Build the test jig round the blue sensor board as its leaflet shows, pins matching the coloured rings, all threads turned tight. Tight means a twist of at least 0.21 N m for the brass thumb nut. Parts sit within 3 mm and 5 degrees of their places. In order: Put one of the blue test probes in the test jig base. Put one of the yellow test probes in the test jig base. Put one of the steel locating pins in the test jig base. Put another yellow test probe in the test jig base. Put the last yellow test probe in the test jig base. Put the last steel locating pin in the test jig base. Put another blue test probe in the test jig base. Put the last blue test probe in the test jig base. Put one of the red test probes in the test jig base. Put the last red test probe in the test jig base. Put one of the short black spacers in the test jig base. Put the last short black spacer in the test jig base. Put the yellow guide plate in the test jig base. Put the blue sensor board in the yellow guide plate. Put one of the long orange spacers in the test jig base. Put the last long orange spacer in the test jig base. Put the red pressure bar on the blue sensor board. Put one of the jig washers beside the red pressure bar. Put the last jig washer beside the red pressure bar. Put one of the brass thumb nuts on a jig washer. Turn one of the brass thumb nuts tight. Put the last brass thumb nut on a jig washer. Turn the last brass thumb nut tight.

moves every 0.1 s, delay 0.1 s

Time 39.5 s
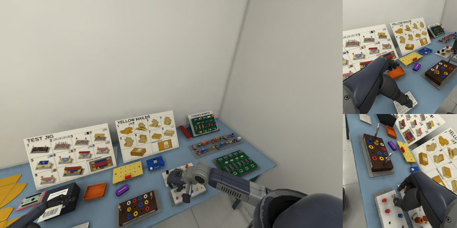C531 R507665329500600500411501545010t515529624i516564625m506543574r490541566l479539559e602610288 L399642292553583519506519402096t515512623i521394624m504394625r487393622l472396602e413626195

R501511499i500495500
R501505499t500504500i501495500
R500501499t500504500i501495500
Rt500504500i501495500
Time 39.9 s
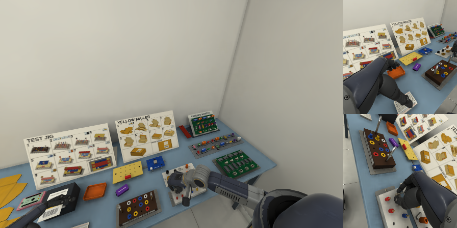C531 R507669329500600500411500546001t515535624i516558626m506543574r490541566l479539559e601612286 L399642292553583519506519402096t515512623i521394624m504394625r487393622l472396602e413626195

Rt500502499i500497499
Rt501506498i501493497m500500498r500500498l500500498
Rt501507497m500500497r500500497
Rt501508498i501492498m500500497l501500497
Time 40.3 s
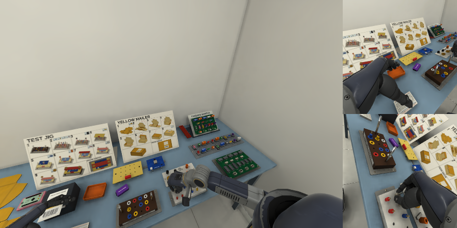C531 R507669330500600500411500546000t515535624i516556625m506543573r490541565l479539558e601612286 L399642292553583519506519402096t515512623i521394624m504394625r487393622l472396602e413626195

Ri501493498m500500497r500500497
R501496499m500500497r500500497l501500498
R501490499m500500497l500500498
R500485500m500500497r500500497l500500498
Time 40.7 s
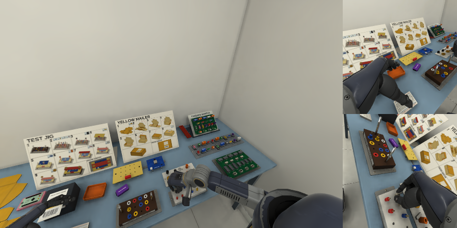C531 R507668329500600500411500546000t515536624i516556626m506543569r490540561l479539556e601612286 L399642292553583519506519402096t515512623i521394624m504394625r487393622l472396602e413626195

R500482500
R498477498m500500497r500501498l500501498
R495469498
R486465496
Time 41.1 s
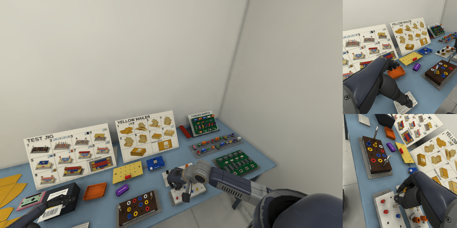C531 R506659329500600500411500546000t515536624i516556626m507544566r490541559l479540553e602610288 L399642292553583519506519402096t515512623i521394624m504394625r487393622l472396602e413626195

R473465493500499500500m500501499r500501499l500501499
R462470490500498500500
R455479489500497500500e463501541
R451488488500497500500e457501539
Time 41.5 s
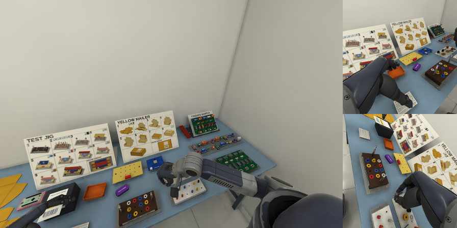C531 R493645326500600500410500544000t515536624i516556626m507544565r490542558l478541552e594610300 L399642292553583519506519402096t515512623i521394624m504394625r487393622l472396602e413626195

R450494487500497501500e453503532
R450499487500497501500e452503526
R450503487500497500500e451502522
R451509487500497501500e453502515
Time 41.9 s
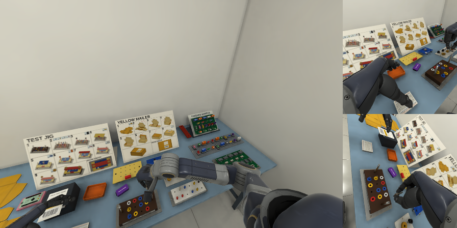C531 R471643321500600500408501540000t515536624i516556626m507545565r490542557l478541552e574610315 L399642292553583519506519402096t515512623i521394624m504394625r487393622l472396602e413626195

R453517488500497501500
R462525490501497501500
R474532492
R486532496
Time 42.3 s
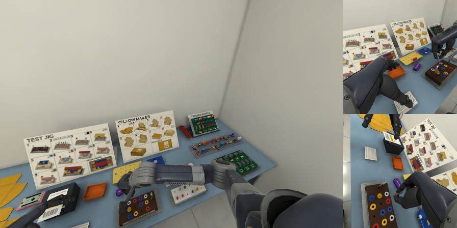C531 R452652316500600500407500536000t515536624i516556626m507545565r490542557l478541552e555612319 L399642292553583519506519402096t515512623i521394624m504394625r487393622l472396602e414626195

R495525498
R500516499e501504497
hold
hold
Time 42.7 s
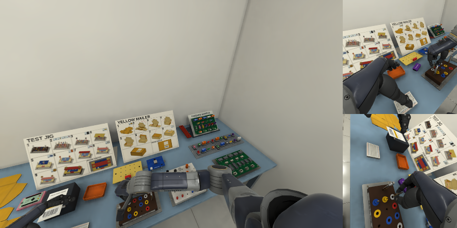C531 R449661315500600500407500536000t515536624i516556626m507545565r490542557l478541552e552616316 L399642292553583519506519402096t515512623i521394624m504394625r487393622l472396602e413626195

hold
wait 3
R502500500
hold
hold
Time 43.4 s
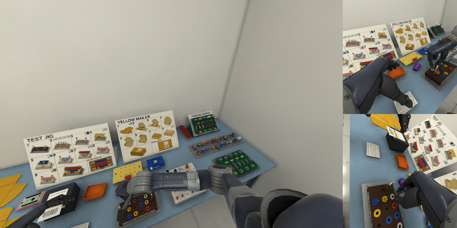C531 R449661316500600500407500536000t515536624i516556626m507545565r490542557l478541552e552616316 L399642292553583519506519402096t515512623i521394624m504394625r487393622l472396602e413626195

hold
R501502499
R501505499
R501507500
R501507500
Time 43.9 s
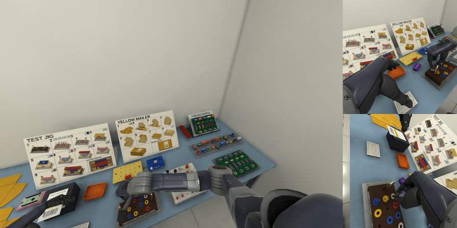C531 R449663316500600500407500536000t515536624i516556626m507545565r490542557l478541552e552616315 L399642292553583519506519402096t515512623i521394624m504394625r487393622l472396602e413626195

R502508500
R502508499
hold
R501501499
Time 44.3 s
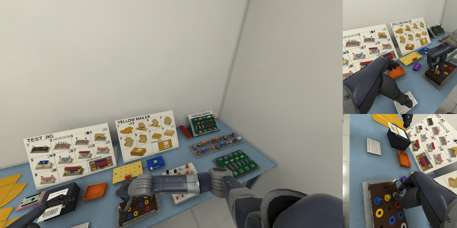C531 R449667316500600500407500536000t515536624i516556626m507545565r490542557l478541552e552617314 L399642292553583519506519402096t515512623i521394624m504394625r487393622l472396602e413626195

hold
hold
Rt501506498i501494498
Rt500502499i500498499
Rt500499500i500501500
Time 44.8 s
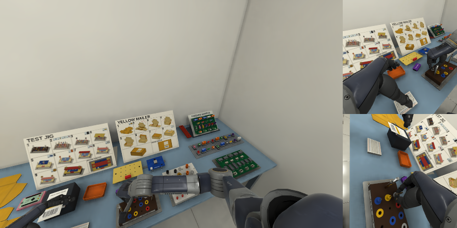C531 R449667316500600500407500536000t515536624i516556626m507545565r490542557l478541552e552618314 L399642292553583519506519402096t515512623i521394624m504394625r487393622l472396602e413626195

Rt500498500i500502500
Rt500497500i500503500
Rt500496500i499504500
Rt500496500i499506500m500498503r500500503l500499503
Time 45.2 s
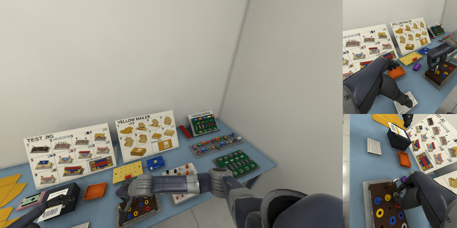C531 R449667316500600500407500536003t515533624i516558626m507545565r490542557l478541552e552618314 L399642292553583519506519402096t515512623i521394624m504394625r487393622l472396602e413626195

Rm500498504r500499504
Rt500499500m500498505
Rm500501506l500500502
R501498500r500500502
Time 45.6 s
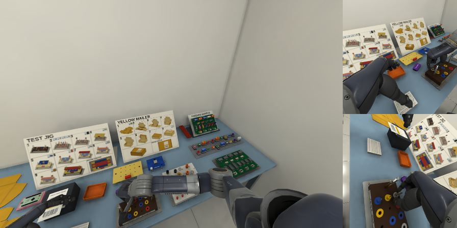C531 R449667316500600500407500536008t515530624i515564626m507542569r490541561l478540555e552618314 L399642292553583519506519402096t515512623i521394624m504394625r487393622l472396602e413626195

R501491500m499501504l500500502
R501483499r500500502
R502478499m500500501r500500502l500500502
R505475500r500500502
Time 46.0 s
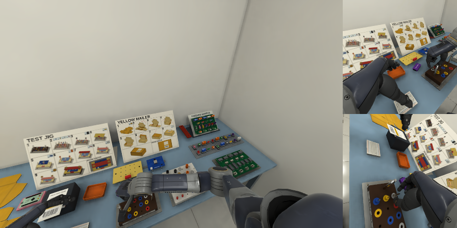C531 R449663316500600500407500536009t515530624i515564626m506543574r490541563l478540557e552617315 L399642292553583519506519402096t515512623i521394624m504394625r487393622l472396602e413626195

R516473502r500500502l501500501e511489508
R528473504r500499502l501499501
R539478507
R546484508
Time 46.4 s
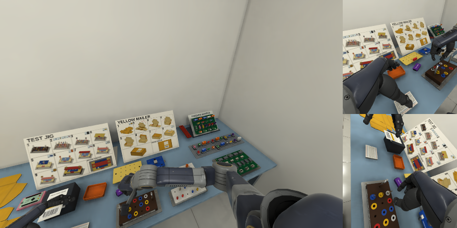C531 R456652317499600500407499536009t515530624i515564626m507543574r490541566l479540559e558613317 L399642292553583519506519402096t515512623i521394624m504394625r487393622l472396602e413626195

R550490508e546493488
R550494507
R550496508
R550497508499500499500
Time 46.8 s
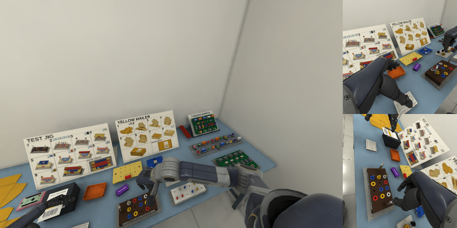C531 R476647321499600500407499536009t515530624i515564626m507543574r490540566l479539559e578611312 L399642292553583519506519402096t515512623i521394624m504394625r487393622l472396602e413626195

R550499508
R550500508e541485470
R549501509e539482468
R549502509t500499500
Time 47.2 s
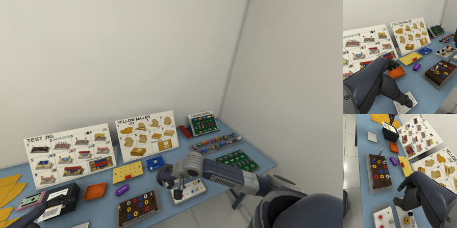C531 R498646325500600500407500536009t515530624i515564626m507543574r490540566l479539559e598606298 L399642292553583519506519402096t515512623i521394624m504394625r487393622l472396602e413626195

R549504508
R550506508
R549509508
R546514508
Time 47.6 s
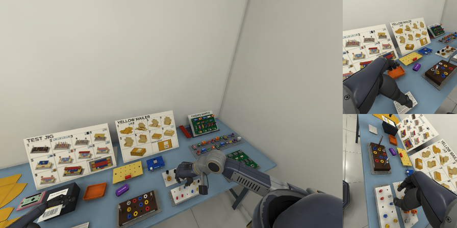C531 R520648329500600500407500536010t515529624i515564626m507543574r490540566l479539559e611599282 L399642292553583519506519402096t515512623i521394624m504394625r487393622l472396602e413626195

R538520507
R529524504
R516522502
R506517501e499503498
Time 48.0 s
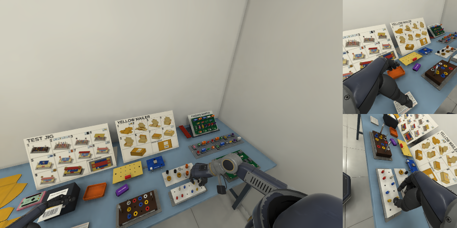C531 R537656332500600499407500536010t515529624i515564626m507543574r490540566l479539559e615599269 L398642292553583519506519402096t515512623i521394624m504394625r487393622l472396602e413626195

R501509500
R500503499
hold
hold
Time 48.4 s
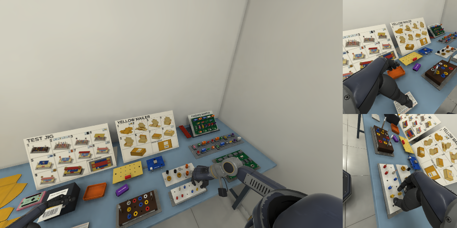C531 R538661332500600499407500536010t515529624i515564626m507543574r490540566l479539559e614600269 L399642292553583519506519402096t515512623i521394624m504394625r487393622l472396602e413626195

hold
hold
R500499499
R499499499
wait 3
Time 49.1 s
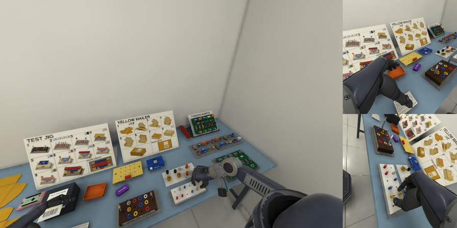C531 R538661332500600499407500536010t515529624i515564626m507543574r490540566l479539559e614600269 L399642292553583519506519402096t515512623i521394624m504394625r487393622l472396602e413626195

R500508499
R500517499t500504500i500495500
R501518499t500505500i500494500
R501515499501500500500t500505500i501494500
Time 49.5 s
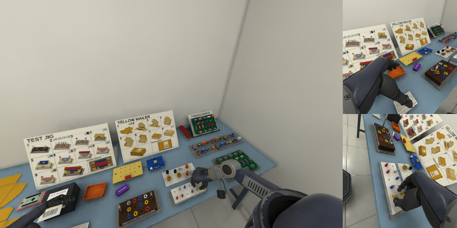C531 R538666332500600499407500536007t515530624i515562626m507543574r490540566l479539559e613601269 L399642292553583519506519402096t515512623i521394624m504394625r487393622l472396602e413626195

R500509499t500505500i501494500
Rt500504500i501494500
Rt500502500i501494500
Rt500503499i500495498r500500499
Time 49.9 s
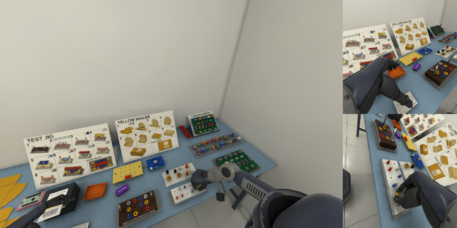C531 R538669332500600500407500536000t515535625i516557627m507543574r490540566l479539559e612603268 L399642292553583519506519402096t515512623i521394624m504394625r487393622l472396602e413626195

Rt501508497i501492496m500500497r500500497l500500498
Rl501500497
Rt501510497i501492497m500500497r500500497
Rt501509498m500500497r500500497l501501498
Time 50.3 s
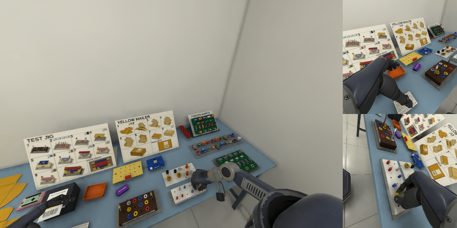C531 R538669332500600500407500536000t515535624i516555625m507543571r490540564l479539557e612603268 L399642292553583519506519402096t515512623i521394624m504394625r487393622l472396602e413626195

R500498499m500500497r500500497l500500498
R500493499
R500487499i502490498m500500497r500501497l500500498
R500483499
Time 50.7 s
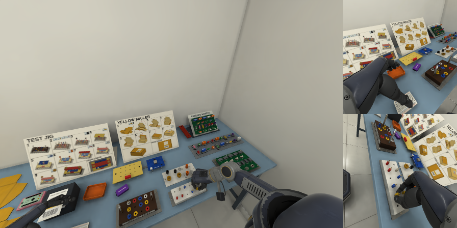C531 R538667332500600500407500536000t515536624i516556626m507544568r491540561l479539555e613603268 L399642292553583519506519402096t515512623i521394624m504394625r487393622l472396602e413626195

R498481498
R491477496m500501498r499501499l500501499
R480475492500501500500
R467478488500504500500
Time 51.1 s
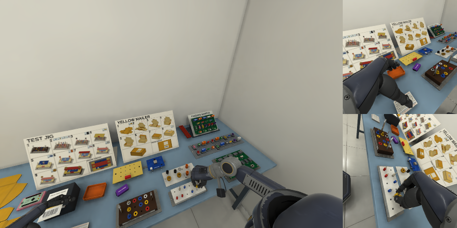C531 R535658331500600500407500536000t515535625i517555627m507544565r490541558l479540553e614600269 L398642292553583519506519402096t515512623i521394624m504394625r487393622l472396602e413626195

R457483485500508500500r500501499l500501499
R452489483500510500500
R451492482500512500500
R451495482500513500500
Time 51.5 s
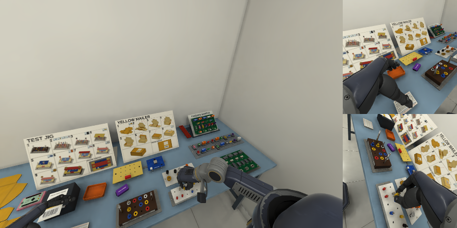C531 R516652325500600500412500547000t515535625i517555627m507545565r490542557l478541552e610605277 L399642292553583519506519402096t515512623i521394624m504394625r487393622l472396602e413626195

R451497482500512501500
R451498483500511501500
R451499484500510500500
R451499483501510500500
